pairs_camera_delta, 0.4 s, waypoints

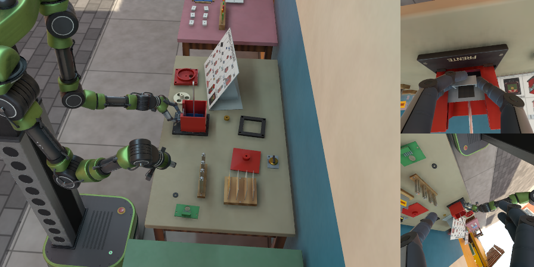R -165 92 1512, -15 1 99, -91 -40 -13, 112, tips 0 -65 145, 12 64 146, -12 64 146. L -119 -92 2097, 69 54 48, 24 -80 55, 25, tips 0 23 145, 12 -8 142, -12 -31 146. Base. Camera 1538, 0 -68 -74

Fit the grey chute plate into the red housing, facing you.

R: position x=+0 y=+0 z=+0 grip=+1 index index_x=+0 index_y=+0 index_z=+0 middle middle_x=+0 middle_y=+0 middle_z=+0 | L: position x=+0 y=+12 z=+12 rotation rx=+0.0 ry=+0.0 rz=+0.1 grip=-15 thumb thumb_x=+0 thumb_y=-16 thumb_z=-5 index index_x=+0 index_y=+0 index_z=+0 middle middle_x=+0 middle_y=+30 middle_z=-10 | base forward=+0 left=+0 turn_left=+0.0
